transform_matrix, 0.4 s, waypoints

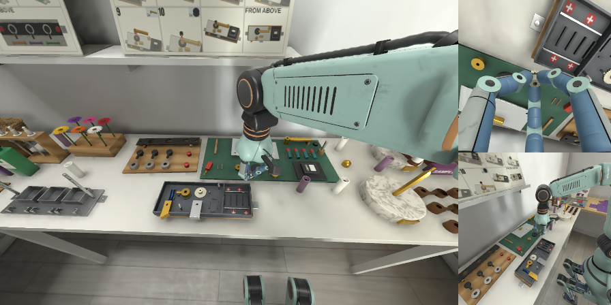R 387 163 99, 0 -1 -100, 10 100 -1, 8, tips 0 -11 146, 10 6 146, -11 6 146. Base. Head 3 45. Camera 103 214 468, 70 3 -71, 5 -100 0
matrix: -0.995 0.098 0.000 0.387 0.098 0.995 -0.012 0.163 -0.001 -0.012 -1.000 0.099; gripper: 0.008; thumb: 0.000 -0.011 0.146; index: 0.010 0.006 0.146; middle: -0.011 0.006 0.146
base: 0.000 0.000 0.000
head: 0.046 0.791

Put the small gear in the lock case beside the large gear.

matrix: -0.992 -0.126 -0.003 0.356 -0.126 0.992 -0.004 0.256 0.004 -0.003 -1.000 0.089; gripper: 0.000; thumb: 0.000 -0.001 0.140; index: -0.005 -0.001 0.137; middle: 0.005 -0.003 0.136
